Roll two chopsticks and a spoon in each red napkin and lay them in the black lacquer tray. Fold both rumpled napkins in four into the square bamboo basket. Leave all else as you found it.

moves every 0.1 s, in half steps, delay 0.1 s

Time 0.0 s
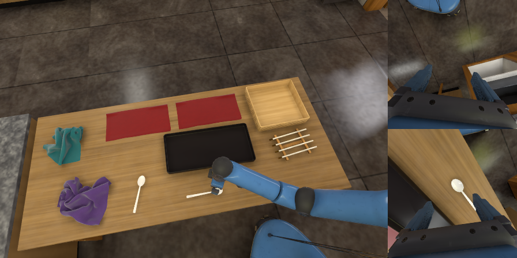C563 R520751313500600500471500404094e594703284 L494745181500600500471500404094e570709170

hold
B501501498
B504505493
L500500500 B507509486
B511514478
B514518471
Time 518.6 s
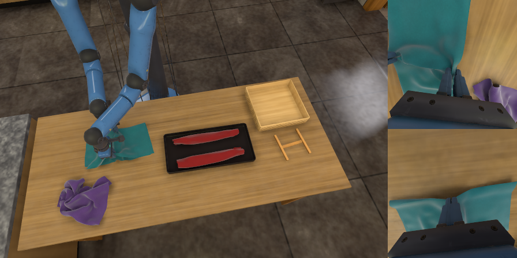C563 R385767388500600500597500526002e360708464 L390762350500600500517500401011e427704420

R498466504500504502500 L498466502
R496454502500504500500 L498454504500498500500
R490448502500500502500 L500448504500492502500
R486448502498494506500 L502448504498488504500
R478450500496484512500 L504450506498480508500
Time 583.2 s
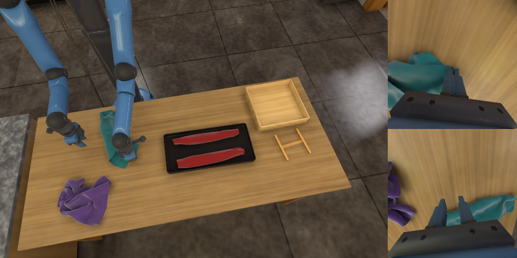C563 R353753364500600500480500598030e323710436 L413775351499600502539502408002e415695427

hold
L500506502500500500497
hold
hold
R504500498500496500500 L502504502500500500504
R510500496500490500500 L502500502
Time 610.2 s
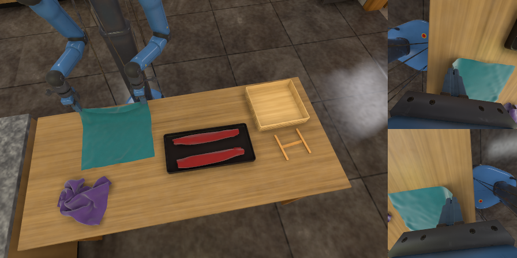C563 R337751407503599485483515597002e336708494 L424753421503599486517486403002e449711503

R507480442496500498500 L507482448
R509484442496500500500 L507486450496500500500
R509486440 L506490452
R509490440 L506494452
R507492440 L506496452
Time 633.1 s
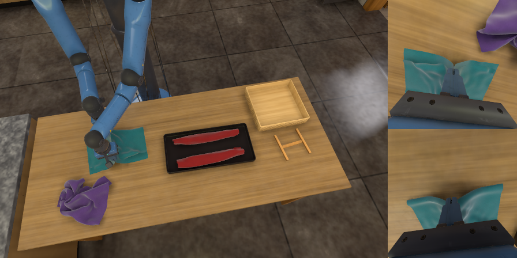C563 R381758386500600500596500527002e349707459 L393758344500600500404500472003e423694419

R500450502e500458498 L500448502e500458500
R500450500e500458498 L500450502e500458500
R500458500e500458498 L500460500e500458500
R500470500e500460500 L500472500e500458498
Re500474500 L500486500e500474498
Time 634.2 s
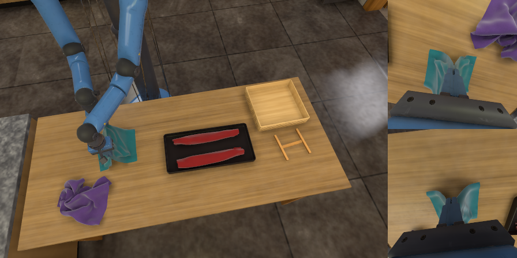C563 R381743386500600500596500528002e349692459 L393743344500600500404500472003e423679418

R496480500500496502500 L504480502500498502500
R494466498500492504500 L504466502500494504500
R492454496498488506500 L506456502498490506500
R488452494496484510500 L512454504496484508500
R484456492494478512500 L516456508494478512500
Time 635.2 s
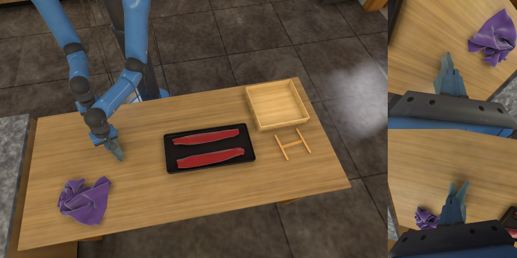C563 R375724382485598489580519557002e350691457 L399724347485598489419481445003e431687429

R482466484490470512500 L514466514492470510500
R484466482490470510500 L512468516490470508500
R486468480490470508500 L510468518490468506500
R488468478490468506500 L510470518490468506500
R486468478490468506500 L510470518492468506500
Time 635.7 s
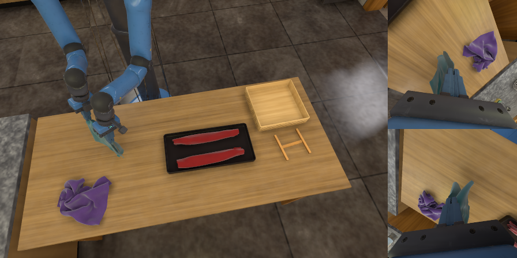C563 R371715377482595475559531575002e350691458 L403715352482595475440469426003e434691438

R486468478490468506500 L510470518492468506500
R488468478490468506500 L510468518490470506500
R488468478490468506500 L510468518490470506500
R488468480490470506500 L512468518490468504500
R490470482490470504500 L512470518492468504500
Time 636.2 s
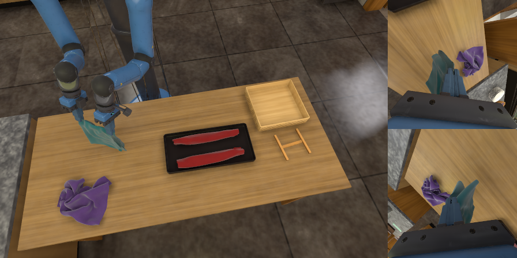C563 R367706371487591462533541585002e348692458 L406706356487591461466459415003e436693445

R490474482492472504500 L510472518492472504500
R492480486494480504500 L506480514494480504500
R496486490494486502500 L504488508496486502500
R498492496 L504494502
R498498500500498502500
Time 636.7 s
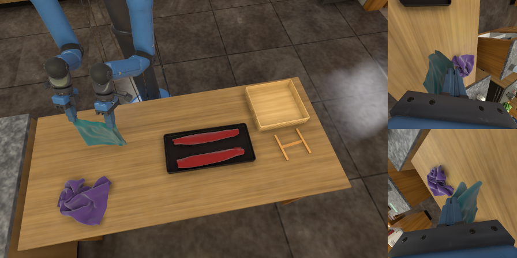C563 R365701367493588454514547587002e347692458 L407701360493588454485453413003e436694449

hold
hold
hold
hold
hold
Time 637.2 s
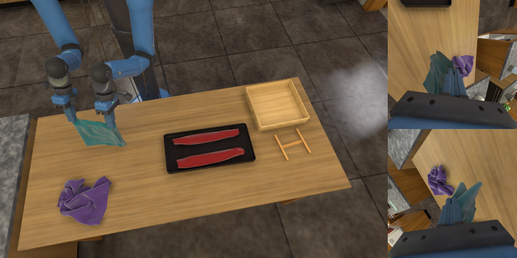C563 R365701367492588454514547587002e347692458 L408701360493589454485454413003e436694448

hold
hold
hold
hold
hold
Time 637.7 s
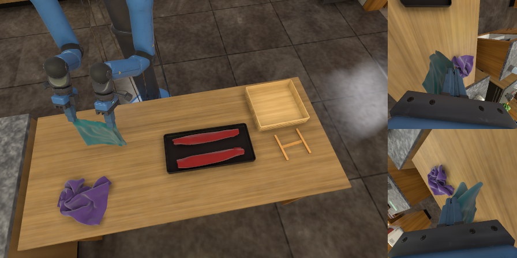C563 R365701367492588454514547587002e347692458 L408701360493589454485454413003e436694448

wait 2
B500502500
B499505501
B498509502
L504500502500498502500 B498513503
B497517504
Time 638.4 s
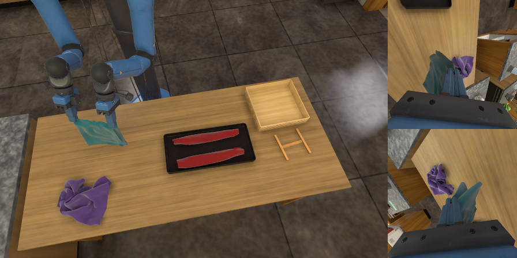C563 R368701367493588454513547587002e351692457 L410701360493589454485454413003e440694449

B496521505
B495524506
B495527507
B495530508
B494534508
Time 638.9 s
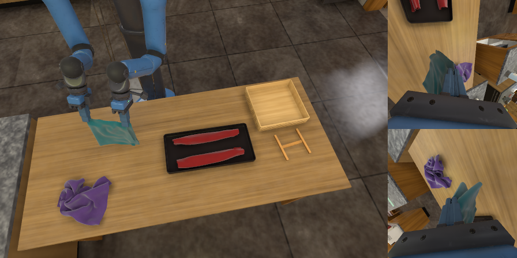C563 R384701367493588454511547588002e366692457 L427701361494589454488453412003e455694450

B493537509
B492539510
B492542510
B492545511
B492547512
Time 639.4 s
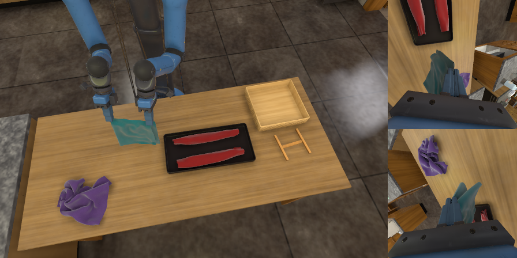C563 R411701367495588454508547588002e390692456 L454701363495589454491454412003e479694454

B491548512
B490550512
B490552513
B490554513
B490554513
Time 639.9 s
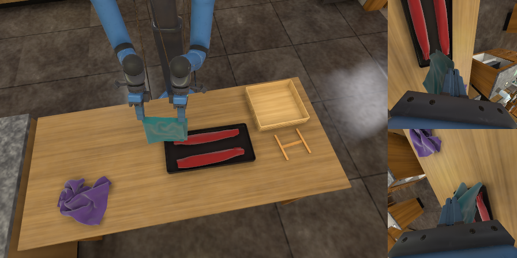C563 R445701369497588453504547588002e420692457 L488701367498589454496454412003e510694459

B489555514
B489556514
B489557514
B490556514
B489556514
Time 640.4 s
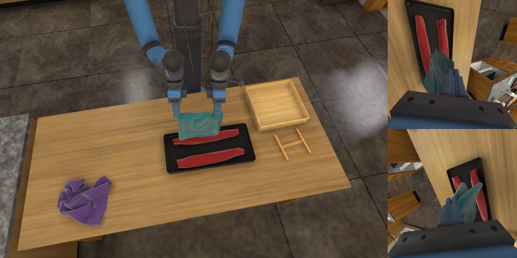C563 R479701373499588453500547588002e447692460 L522701373500589454500454411003e536694465

B489556513
B490555513
B490553514
B490552513
B490551512
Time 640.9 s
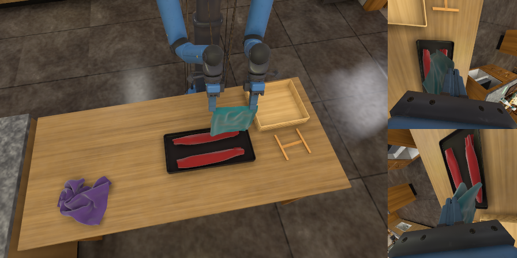C563 R517701379502588453495547588002e480692464 L560701381502589454505453412003e569694474

B491549512
B491547512
B491545511
B492543511
B493540510
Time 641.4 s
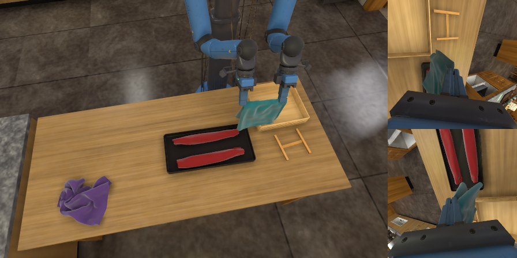C563 R552701387504588453491547588002e513692470 L595701391504589454509453412003e602694485

B493537509
B493535508
B494532508
B495528507
B496525506
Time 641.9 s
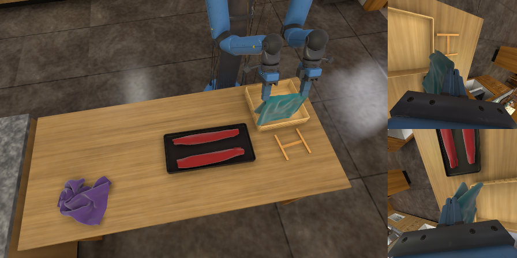C563 R573701392506588454488547588002e530692474 L616701398506589454512453412003e618694491

B496521505
B497517505
B497514504
B498511502
L498498500 B499506501
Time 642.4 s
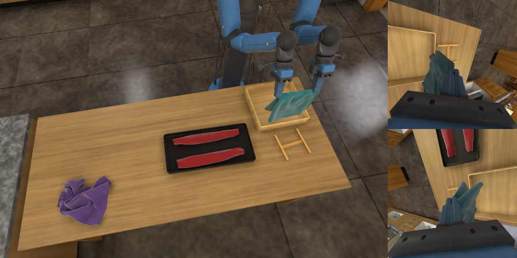C563 R587701396506588454486547587002e541692476 L629701402507589454513453413003e629694495

hold
hold
hold
hold
hold
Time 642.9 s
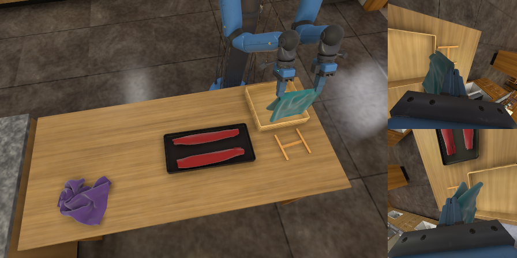C563 R588701396507588454486547587002e543692477 L630701403507589454513454413003e630694496

hold
hold
hold
hold
hold
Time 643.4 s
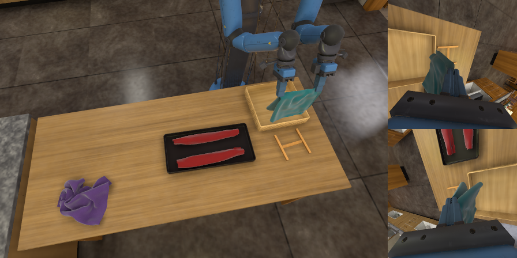C563 R588701396507588454486547587002e543692477 L631701403507589454514453413003e630694496

hold
hold
hold
R504504492 L504504494
R506510482502498500500 L506510484502498500500
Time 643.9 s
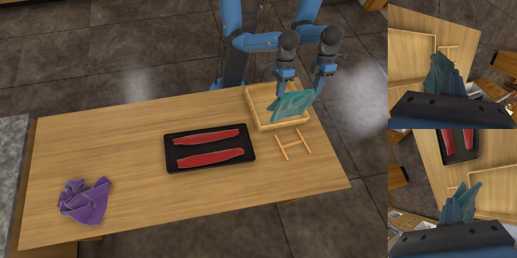C563 R588701396507588454486547587002e543692477 L631701403507589454514453413003e630694496

R512518468504496500500 L512520472504496500500
R518526456506496500500 L516526462506496500500
R521532450508496500500 L518532456506496502500
R519536450506496500500 L518536456506494502500
R514540460 L514540464
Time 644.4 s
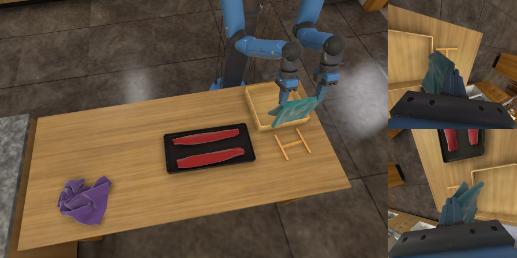C563 R592707387507591458484542589002e546689470 L634707395507590458516457411003e631692489

R508544472502498500500 L510544476502498500500
R504548484 L504548486
R502548494 L500548494
R498542512498500500500 L498542512498500500500
R494534528496500500500 L496532528496500500500
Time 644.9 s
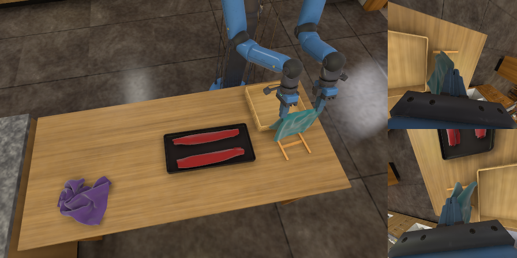C563 R594719380508592460482540590002e547687467 L636720388508592461518460410003e632692487

R492526544 L492524542
R489522552498500500500 L489520552496498498500
R489520554498500500500 L489520556
R491520554498500500500 L491522554498500500500
R491524550498500500500 L491526550
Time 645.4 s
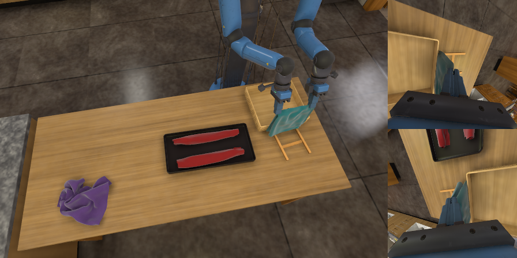C563 R592728392508590458482543589002e540693481 L634728401509590458518457412003e631696505

R492528546 L492528546
R490530544 L492528544
R492530544 L492530544
R492530544 L492530546
R492530544 L492530546
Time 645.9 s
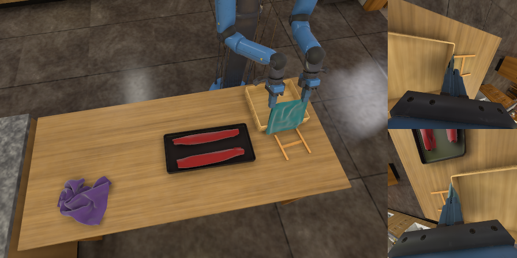C563 R590736405508590457482544588002e533696491 L632736413509590457518456412003e632696519

R492532544 L492532542
R492534542 L494534540
R494534536 L494534538
R494536534 L494536536
R494536534 L494536534502500500500
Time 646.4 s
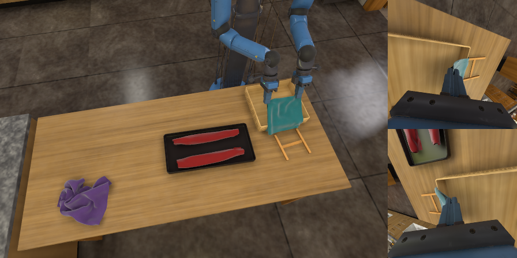C563 R588744415508590457482544588002e527696497 L630744424509590457518456412003e633696528

R494536534502500500500 L494536534
R492536534 L494536534
R494536532 L494536534
R494536532502500500500 L496534530502500500500
R494534530 L496534528
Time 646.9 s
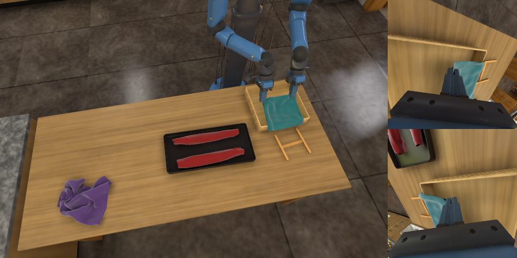C563 R586755425508590458482543589002e521696503 L628755434509590458518457411003e635694537

R496532528502498500500 L496532528502500502500
R496530526 L496532528
R496530526502500500500 L496530526
R494530526 L494530528502500500500
R494528526 L496528526
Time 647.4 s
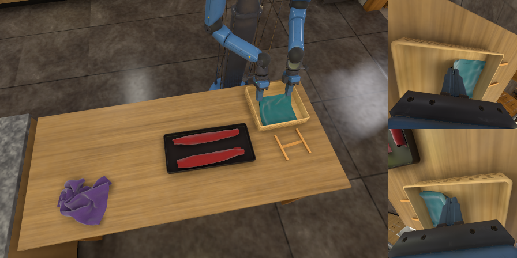C563 R584764433508591460482541589002e518696505 L626764441508591460518459411003e636693542

R496524524 L496526524
R496522522 L496522522
R496520522502500500500 L496518522
R496514516 L498514516
R498508510 L498508510
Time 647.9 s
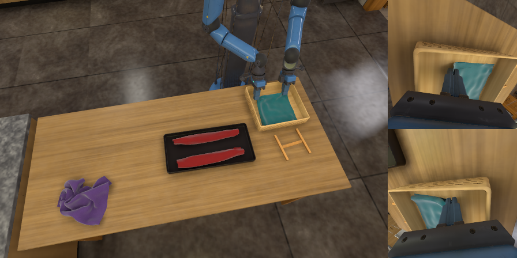C563 R583770439508591460482541590002e515696507 L625770447508591460518459410003e638692545

hold
hold
R500500500
hold
R500500500500500500522 L500500500502500500521
R498500502506500502500 L500500502506500500500
